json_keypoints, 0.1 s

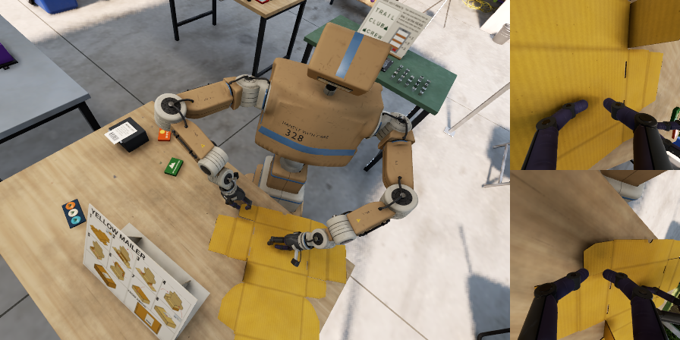R 337 -193 58, 0 41 -91, -1 91 41, 21, tips 0 -18 145, 0 20 147. L 447 -30 24, 1 -53 -85, 0 -85 53, 22, tips 0 21 146, 0 -18 145. Base. Camera 721 -193 952, -54 2 -84, -20 97 15
{"right": {"points": [337.5, -242.2, 168.1, 337.0, -211.9, 50.2, 336.8, -174.8, 66.7], "thumb": [0.0, -17.6, 145.3], "index": [0.0, 19.5, 146.7]}, "left": {"points": [446.5, 34.3, 125.7, 447.1, -47.7, 35.5, 447.2, -11.9, 12.9], "thumb": [0.0, 20.7, 146.2], "index": [0.0, -18.2, 144.9]}, "base": [0.0, 0.0, 0.000]}

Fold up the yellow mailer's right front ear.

{"right": {"points": [337.9, -258.2, 135.5, 337.2, -223.7, 18.5, 337.0, -185.1, 37.9], "thumb": [0.0, -20.6, 146.3], "index": [0.0, 20.1, 146.4]}, "left": {"points": [445.8, 36.9, 113.4, 446.1, -62.4, 34.2, 445.9, 8.4, -10.4], "thumb": [0.0, 20.6, 146.2], "index": [0.0, -59.2, 147.9]}}
